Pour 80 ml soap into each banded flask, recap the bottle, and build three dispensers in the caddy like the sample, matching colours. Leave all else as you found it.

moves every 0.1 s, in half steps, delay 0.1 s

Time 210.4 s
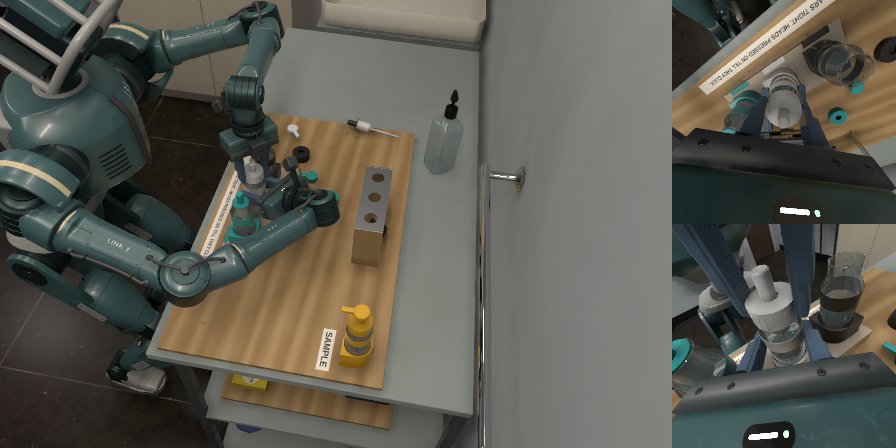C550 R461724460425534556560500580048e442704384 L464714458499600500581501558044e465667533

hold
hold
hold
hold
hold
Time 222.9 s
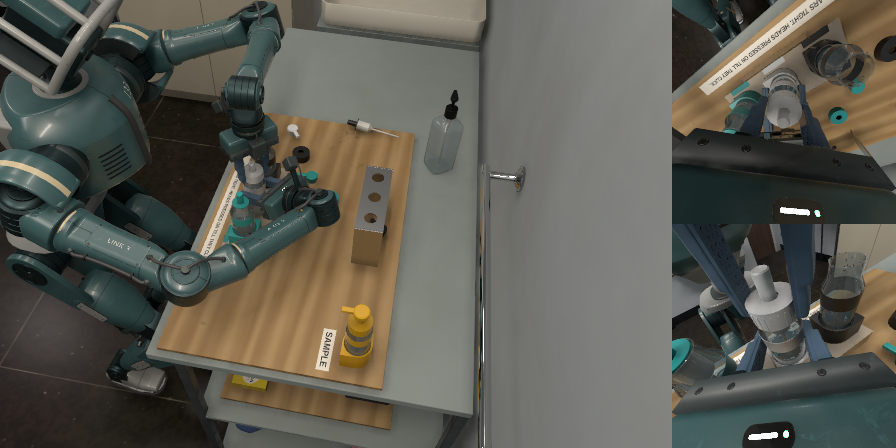C550 R461724460424534556559500581048e442704384 L464714458499600500582501558044e465667533

R500500500500500500519 L500500500500500500516
R504498497500502500500 L502498500500498500500
R516494489502502500500 L502482500
R531486478502500500510 L500462500
R545472470500500498500 L500440502
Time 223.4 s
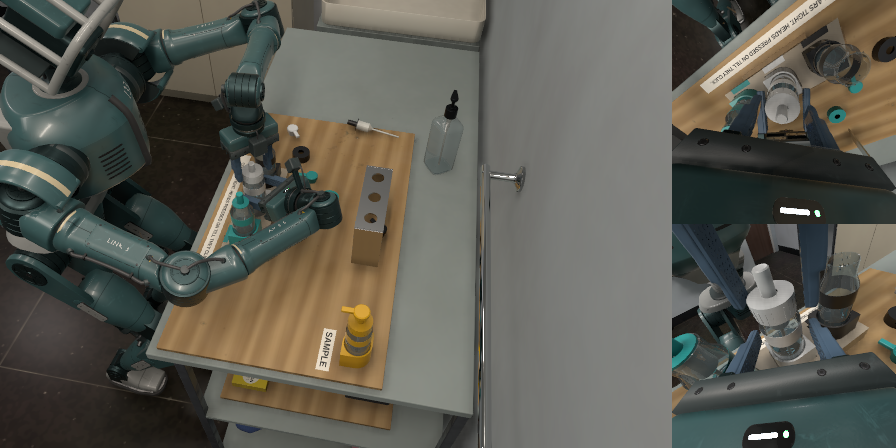C550 R464722457425534557560499580070e442703385 L464710458499600500581501558060e465665532

R551458465495500497500 L506430511498498498470e487462508
R536432473491502494500 L523448539494492491500
R516412485484502489500 L541474570491484481500
R499414482479504483500 L550492589488480478500
R488432466474506480500 L555498594488480476500
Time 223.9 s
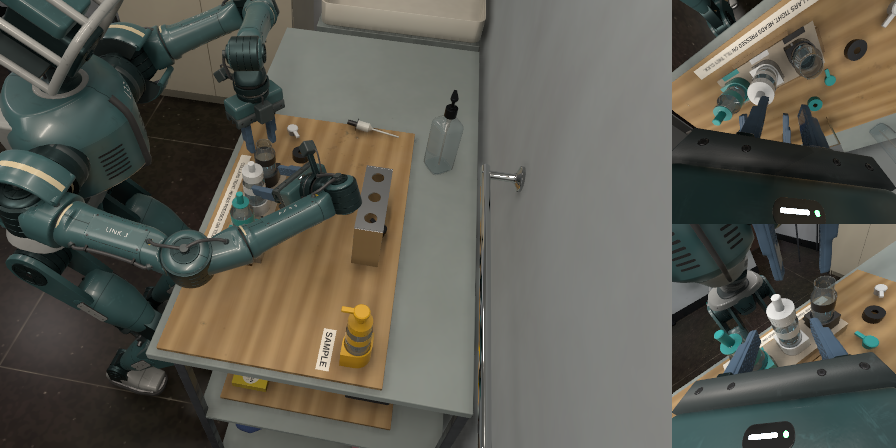C550 R471704450430547554562503578070e445689385 L472699472511599494575496566033e460661547

R477460439470508477500 L557500594488480476500
R469482416467510473500 L555498596488478476500e450522596
R464498401465512472500e445458404 L555498596488478476500e443520591
R461504393462512470500e437460407 L555500596488480476500
R459506393462512468500e430468413 L555506594488480476500
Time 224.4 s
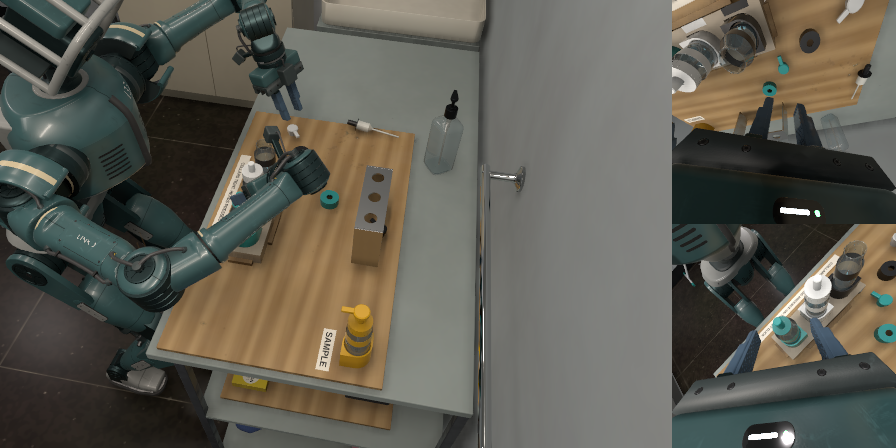C550 R463699428451577540571510569070e432677362 L487699498535593487559489580030e446668573

R459506393464512466500e423468420 L552514590488480478500
R461502393464512466500e412458426 L549528583488482480500
R461502391466514465500e405464433 L546544577486484480500
R461502391466514465500 L543560572484484480500
R463502395468514467500 L538572566485486482500
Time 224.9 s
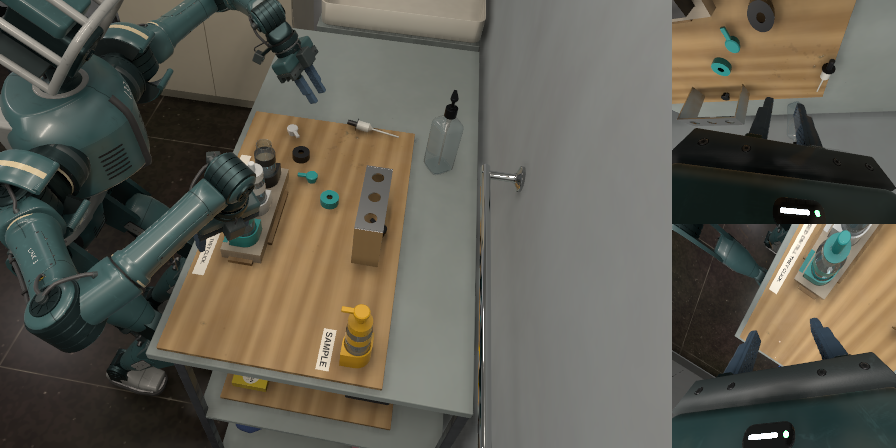C550 R452700399484598514583505556070e408669342 L500708520555582483543491590030e428679589

R471500414473512472500 L537578562485488484500
R477498439480510481500 L540582564485488484500
R489498470490504490500 L540582564485486482500
R498500490 L535576561487486482500
L527560550489490486500
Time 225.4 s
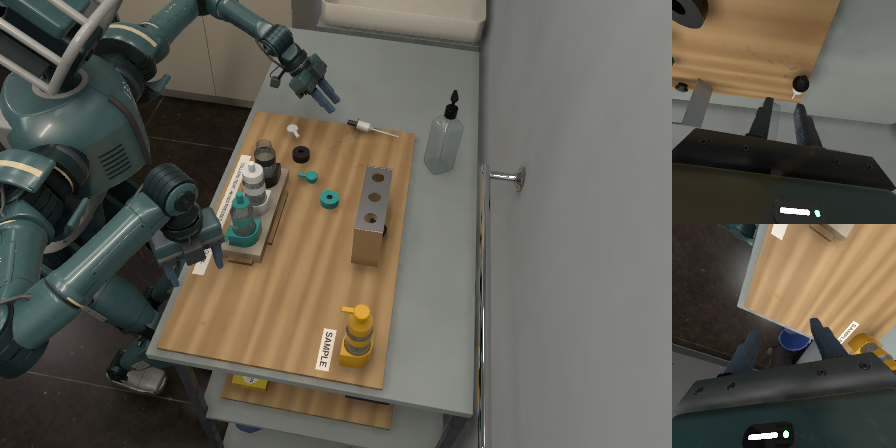C550 R447700385501600500587499550070e395671336 L509729537569570480531497595030e414685595

R500500500 L520544535490494492500
L511524518495496495500
hold
hold
hold
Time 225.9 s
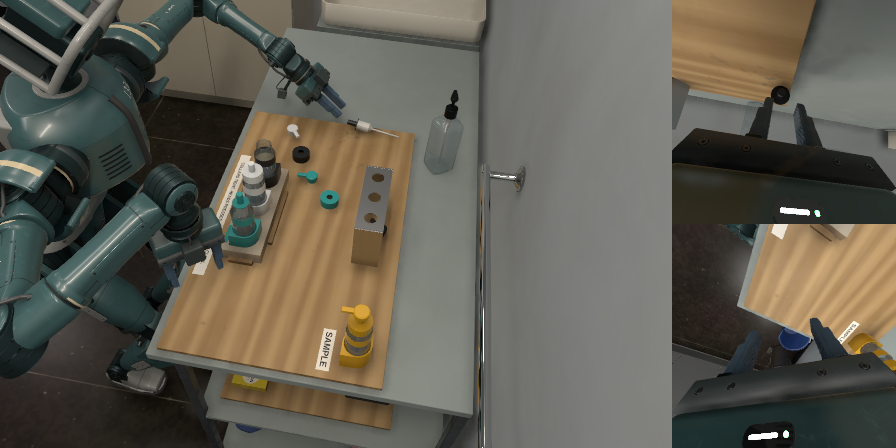C550 R447700385500600500586499550070e395671336 L512735542572566479528500596030e412686596

hold
hold
hold
hold
hold
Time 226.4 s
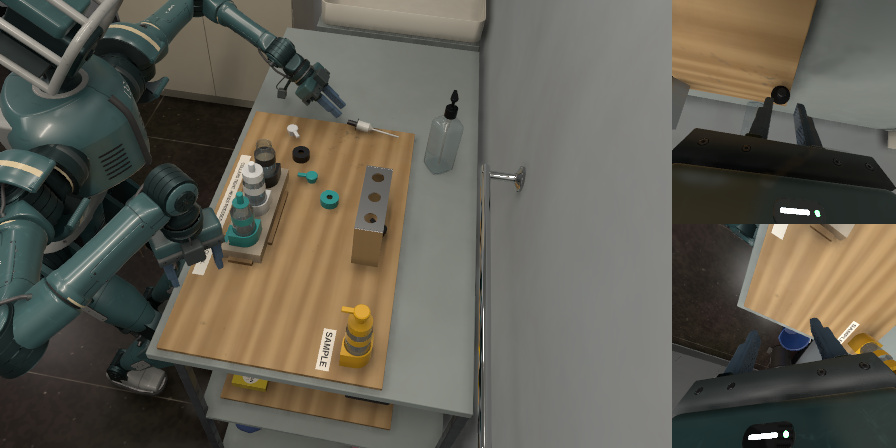C550 R447700385500600500586499550070e395671336 L512735542572566479528500596030e412686596

hold
hold
hold
hold
hold
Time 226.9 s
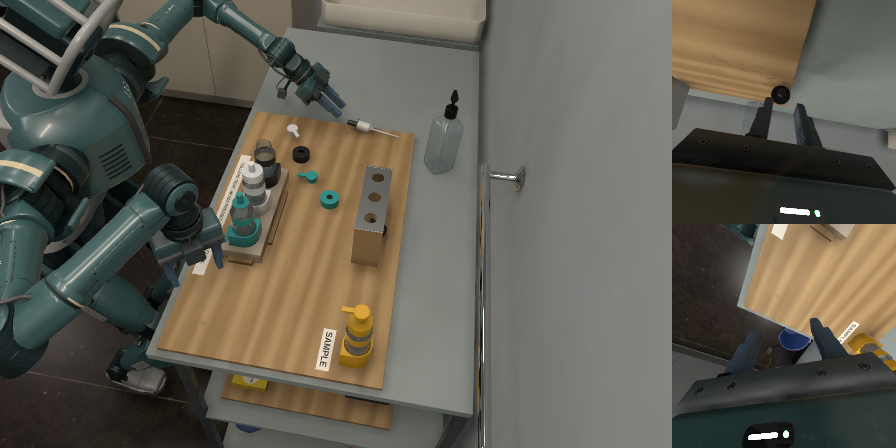C550 R447700385500600500586499550070e395671336 L512735542572566479528500596030e412686596

hold
L510506496
L519514491500498502500
L530526485501498504500
L538532485501498504500
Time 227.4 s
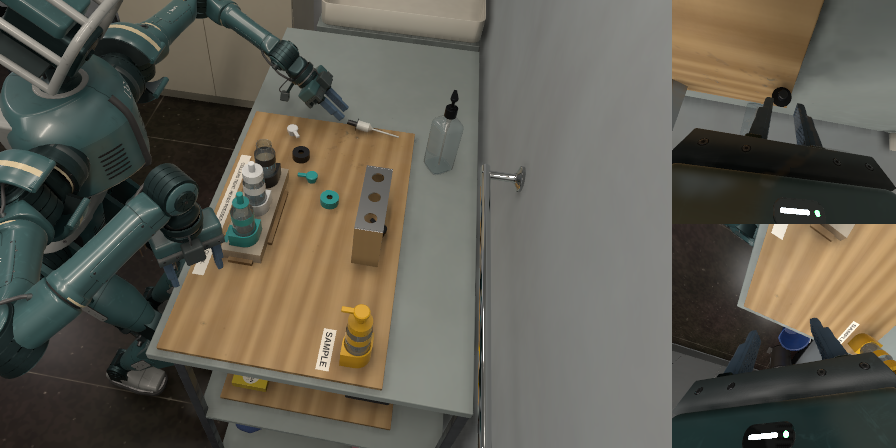C550 R447700385500600500586499550070e395671336 L516738540572567480527500596030e417687594

L534530488
L527524491
L517514495
L511510496500500500470
hold
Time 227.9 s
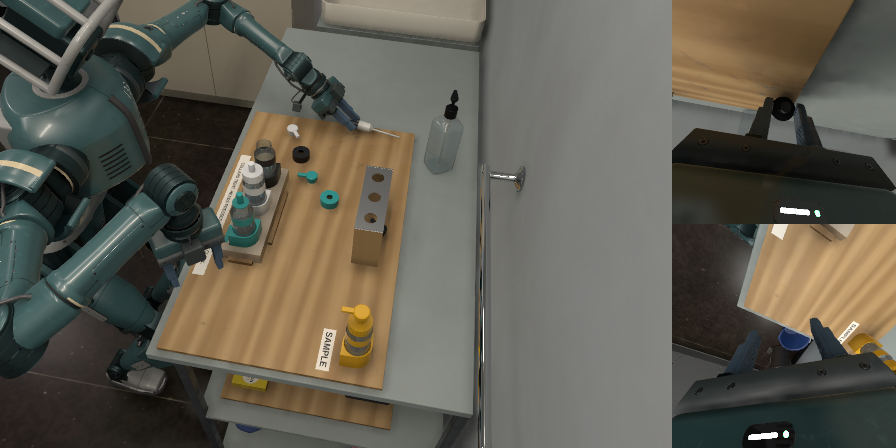C550 R447700385500600500586499550070e395671336 L522744538571568480527500596026e425689591

hold
hold
hold
hold
L500498500
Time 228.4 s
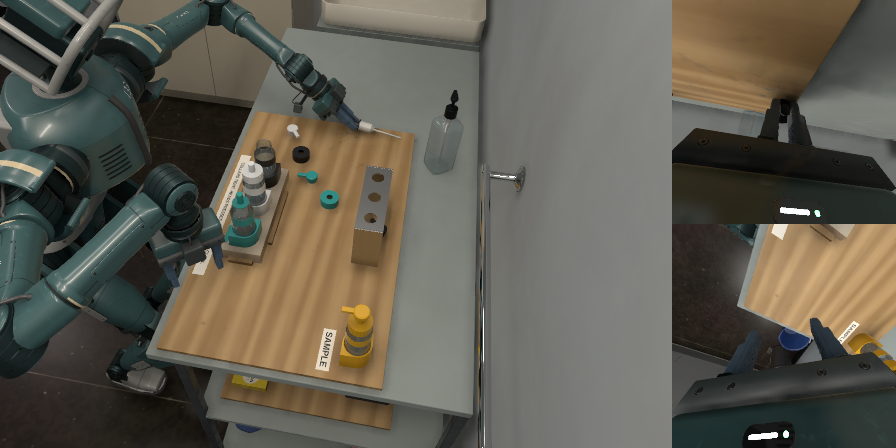C550 R447700385500600500586499550070e395671336 L522744538571568480527500596012e425689591

L500484500
L500466500498500500500
L493442493495496505500
L485422486490492512500
Re500500500 L477408476485488519500e502474500
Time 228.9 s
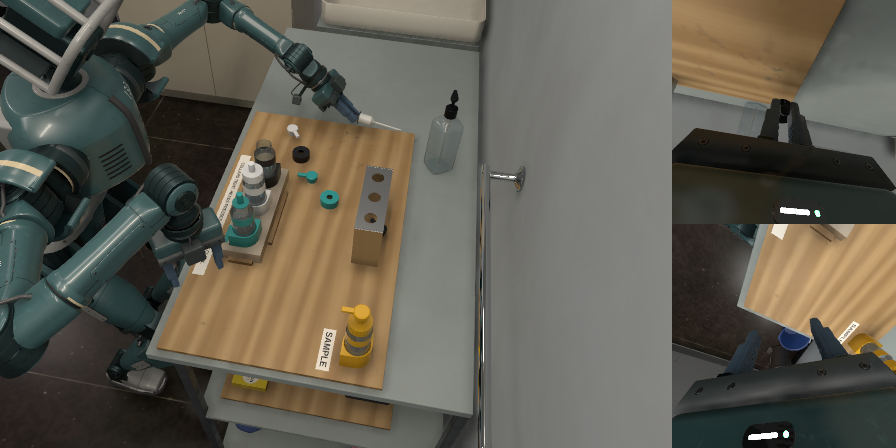C550 R447700385500600500586500550070e395671336 L521733536569570480523505597012e424687591

L468402467478486526500
L465400463477484530500
L465402463475484531500
L465402463475484531500
L465400463477482530500
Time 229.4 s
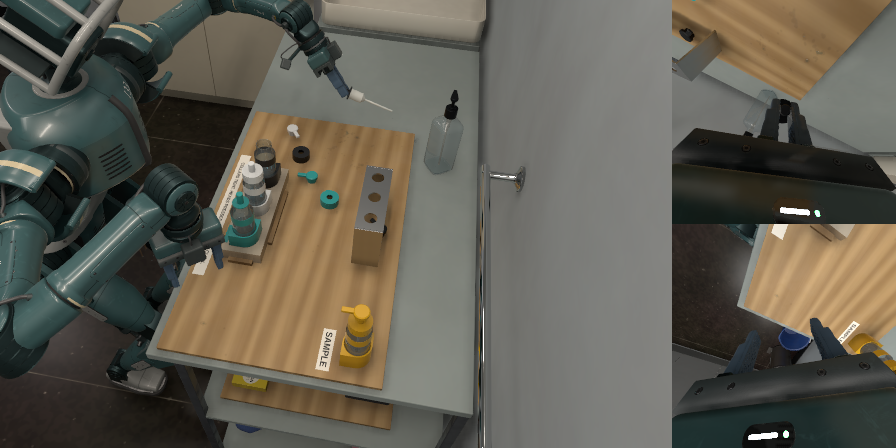C550 R447700385500600500586500550070e395671336 L512706527553581473504530595012e428680589

L465400463477482530500
L463402462477482530500e528462477
L461412460477482532500e530460472
L456426455478478536500e526462473
L448448444479474540500
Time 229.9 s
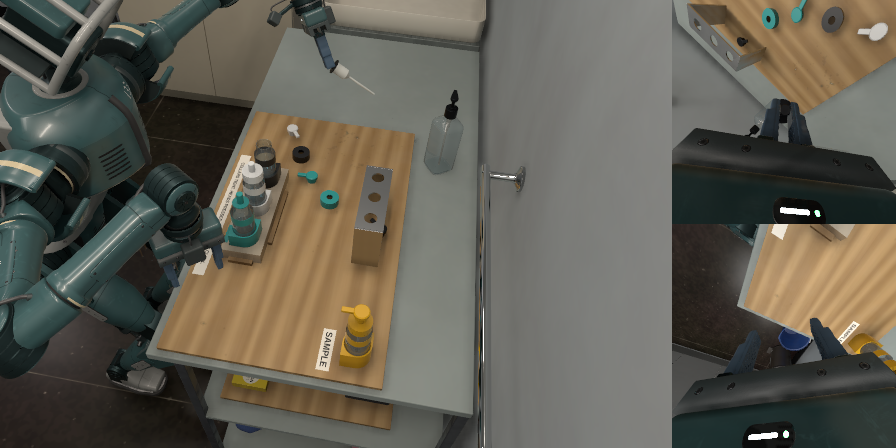C550 R447700385500600500586500550070e395671336 L502681517533587463475546585012e437670582

L438468436480472546500
L431484429481470552500
L428496425483468556500
L426502424488468557500
L423502422492466558500
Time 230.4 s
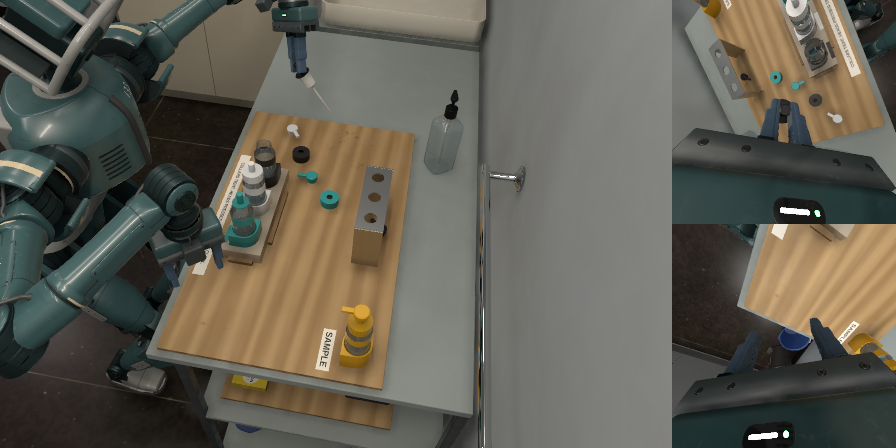C550 R447700385500600500586500550070e395671336 L484677497503588453432536564012e443665575

L424500424496466560500e521480470
L431498429498470555500
L446498445497476543500
L463500462499484531500
L483498483498492514500
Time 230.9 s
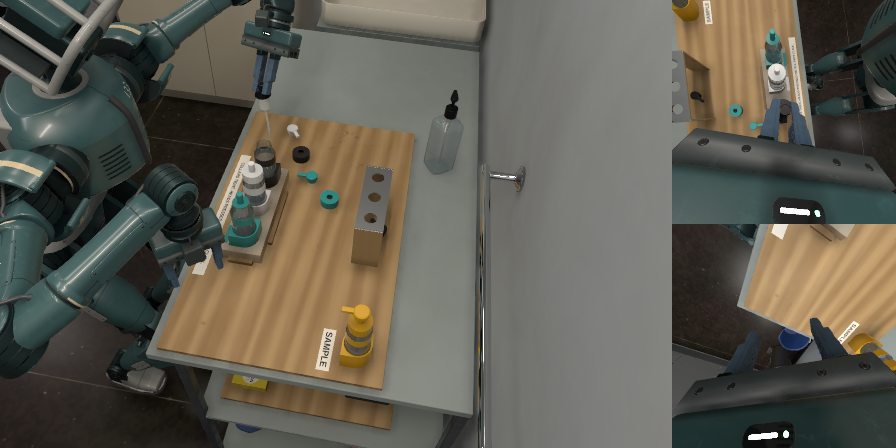C550 R447700385500600500586500550070e395671336 L467677480476582449410501543012e448662568

L495500495
hold
L502500500500500500500
hold
hold
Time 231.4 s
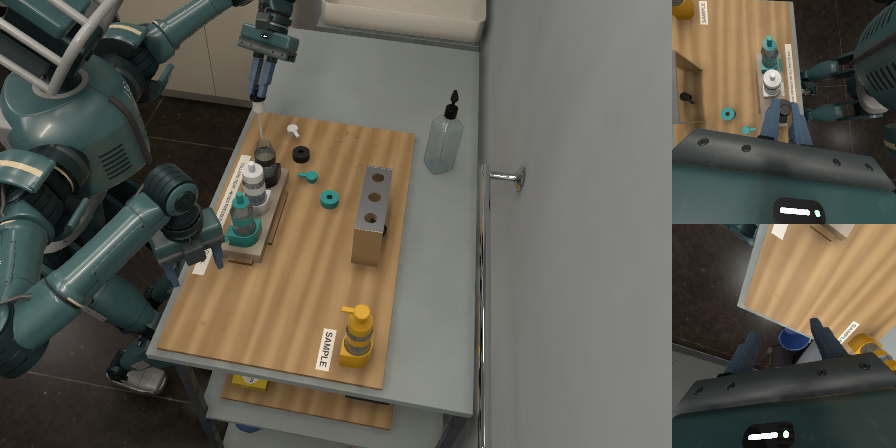C550 R447700385500600500586499550070e395671336 L467677480475582448409500542012e448662568

hold
hold
hold
hold
hold
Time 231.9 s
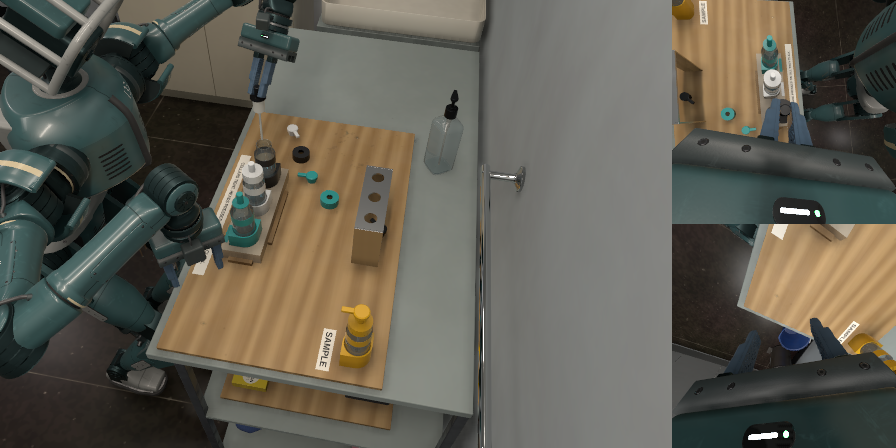C550 R447700385500600500586499550070e395671336 L467677480476582448409500542012e448662568

hold
hold
hold
hold
hold
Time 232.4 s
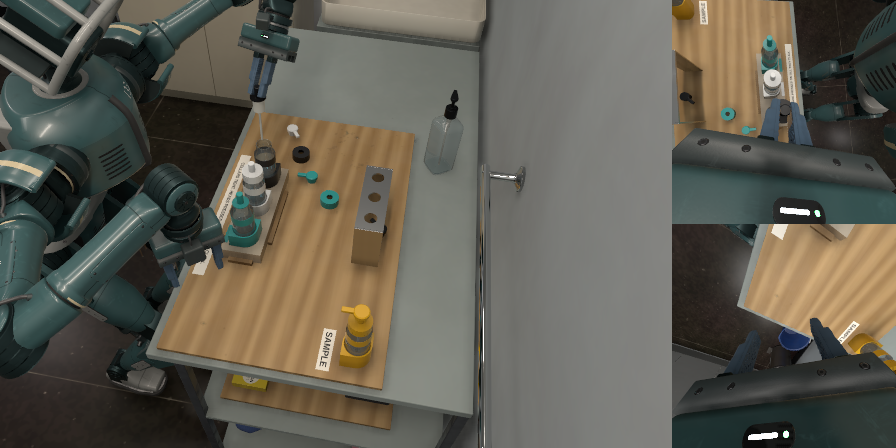C550 R447700385500600500586499550070e395671336 L467677480476582448409500542012e448662568

hold
hold
hold
hold
hold
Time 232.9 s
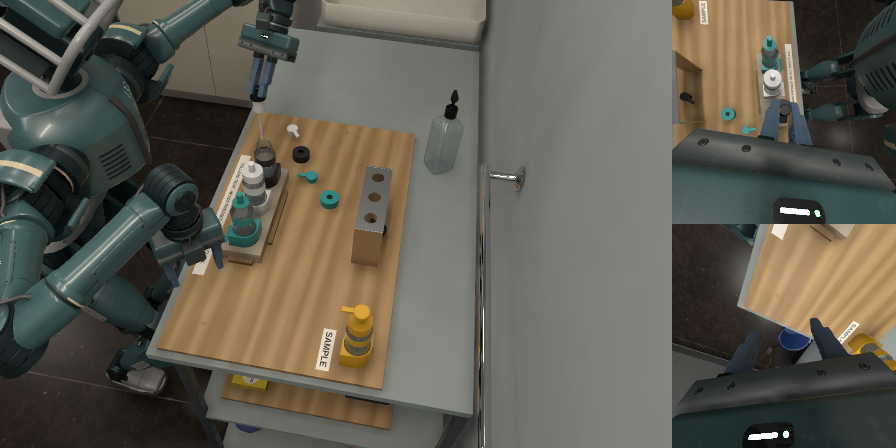C550 R447700385500600500586499550070e395671336 L467677480476582448409500542012e448662568

hold
hold
hold
hold
hold
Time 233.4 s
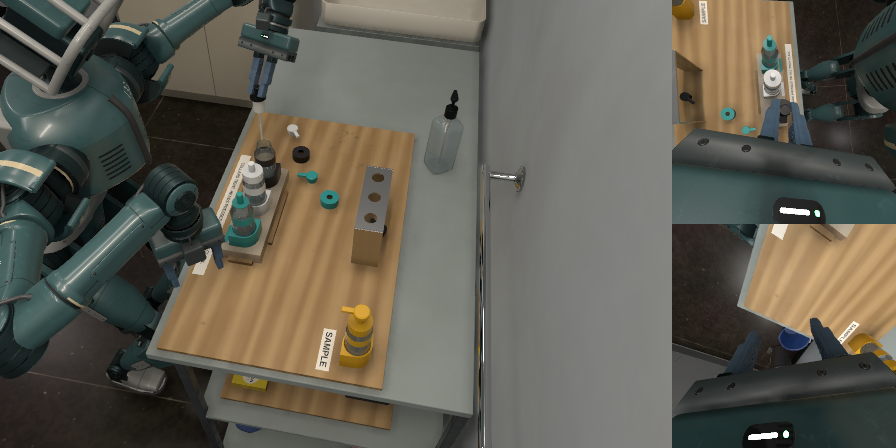C550 R447700385500600500586499550070e395671336 L467677480476582448409500542012e448662568

hold
hold
hold
hold
hold
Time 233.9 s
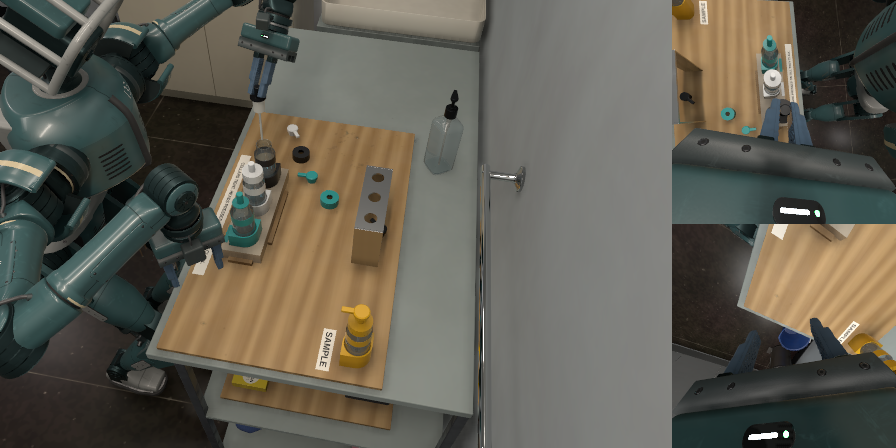C550 R447700385500600500586499550070e395671336 L467677480476582448409500542012e448662568

hold
hold
hold
hold
hold
